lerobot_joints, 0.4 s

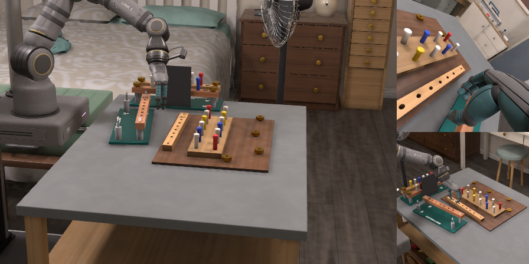R joints -56 29 -65 106 -12 51 82, 474 -82 89, -2 -1 -100, 20 -98 0, 32, tips 12 17 105, 18 62 106, 3 61 106. Torso joints 408. Base. Camera 834 -1861 662, -13 93 -34, 99 15 2
{"j1.pos": -56.4, "j2.pos": 29.4, "j3.pos": -64.7, "j4.pos": 106.4, "j5.pos": -12.3, "j6.pos": 51.3, "j7.pos": 82.1, "grip.pos": 40, "thumb_x.pos": 12.5, "thumb_y.pos": 17.1, "thumb_z.pos": 104.5, "index_x.pos": 18.2, "index_y.pos": 61.9, "index_z.pos": 105.7, "middle_x.pos": 3.3, "middle_y.pos": 61.5, "middle_z.pos": 105.6, "t1.pos": 408.3, "forward.pos": 0.0, "left.pos": 0.0, "turn_left.pos": 0.0}

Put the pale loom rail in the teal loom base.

{"j1.pos": -54.7, "j2.pos": 21.2, "j3.pos": -63.0, "j4.pos": 112.0, "j5.pos": -18.4, "j6.pos": 37.2, "j7.pos": 67.1, "grip.pos": 40, "thumb_x.pos": 12.6, "thumb_y.pos": 16.3, "thumb_z.pos": 104.5, "index_x.pos": 18.1, "index_y.pos": 62.2, "index_z.pos": 105.7, "middle_x.pos": 3.3, "middle_y.pos": 61.4, "middle_z.pos": 105.6, "t1.pos": 408.3, "forward.pos": 0.0, "left.pos": -0.1, "turn_left.pos": 0.0}
